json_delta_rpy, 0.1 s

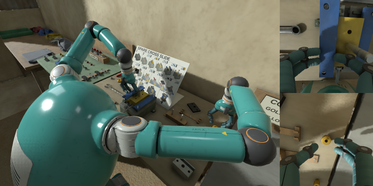R 536 -398 898, 0 0 -100, 25 -97 0, 35, tips 0 -27 146, 12 25 146, -12 25 146. L 344 43 951, 10 -7 -99, -1 -100 7, 26, tips 0 23 130, 12 -20 131, -12 -20 130. Base. Camera -96 -437 1453, 58 54 -61, 69 -72 2

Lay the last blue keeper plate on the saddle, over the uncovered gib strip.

{"left": {"position": {"x": 0.6, "y": 0.0, "z": -2.1}, "grip": 0.09}}
